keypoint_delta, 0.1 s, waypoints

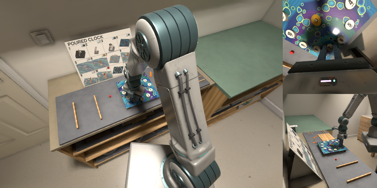R -39 638 434, 0 100 1, 90 0 -43, 23. Base. Camera 697, 0 80 60, 100 0 0

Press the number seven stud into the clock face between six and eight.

R500509501508500496495500502 B500500500
